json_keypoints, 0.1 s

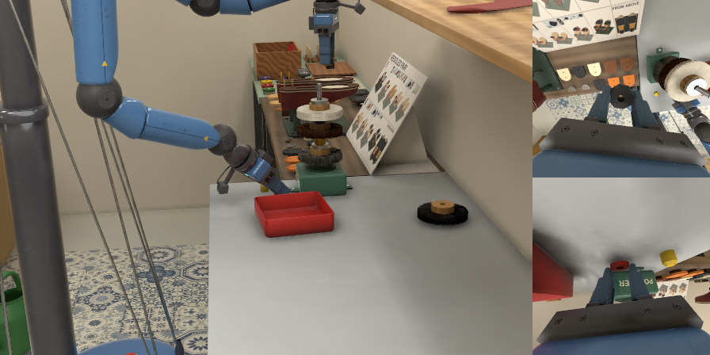R 478 -116 26, 69 17 -71, -24 97 0, 28. L 680 76 312, 0 0 -100, -54 -84 0, 38. Base. Camera -56 -1913 682, 25 91 -32, 96 -28 -4
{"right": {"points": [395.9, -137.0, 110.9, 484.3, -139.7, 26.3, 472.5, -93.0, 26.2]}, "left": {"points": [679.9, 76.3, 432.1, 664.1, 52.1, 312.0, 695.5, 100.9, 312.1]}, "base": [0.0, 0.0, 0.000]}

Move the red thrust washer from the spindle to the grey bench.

{"right": {"points": [395.2, -136.8, 104.7, 480.1, -126.0, 20.0, 475.2, -106.4, 19.9]}, "left": {"points": [679.5, 76.3, 432.5, 666.3, 56.1, 312.5, 692.4, 96.9, 312.5]}, "base": [0.0, 0.1, 0.000]}
